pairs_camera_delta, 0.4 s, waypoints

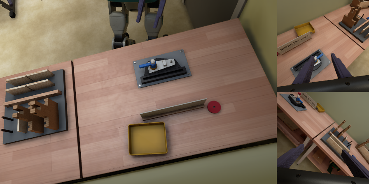R -530 -437 918, 39 90 20, -76 44 -49, 128. L 33 -263 723, -23 78 58, -93 -35 10, 56. Base. Camera 867, -14 -33 -93

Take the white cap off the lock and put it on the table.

R: position x=+0 y=+0 z=+0 rotation rx=+0.0 ry=+0.0 rz=+0.0 | L: position x=+23 y=+36 z=+110 rotation rx=+10.6 ry=+4.2 rz=-23.6 | base forward=+0 left=+0 turn_left=+0.0
